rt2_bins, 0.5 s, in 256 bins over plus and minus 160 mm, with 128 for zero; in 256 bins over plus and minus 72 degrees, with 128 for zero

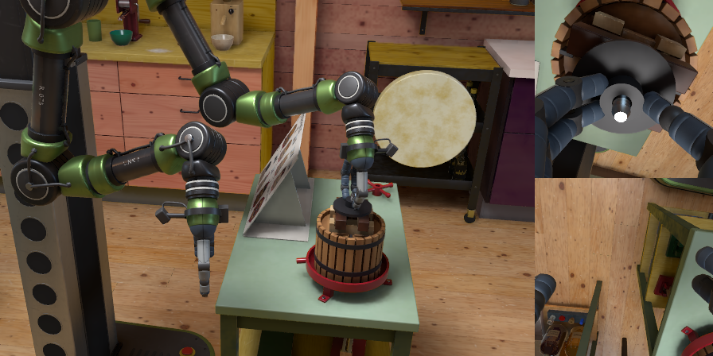R 337 -300 187, 0 0 -100, -27 96 0, 106, tips 0 -62 145, 12 61 146, -12 61 147. L 603 -20 219, -3 2 -100, 31 -95 -2, 25, tips 0 22 145, 12 -20 147, -12 -21 147. Base. Camera 606 -1233 856, -14 89 -44, 99 17 2

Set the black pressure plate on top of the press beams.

0 128 128 128 128 128 128 38 128 128 128 128 128 128 128 128 128 128 128 125 128 128 128 208 128 136 131 128 122 130 128 121 131 128 128 128
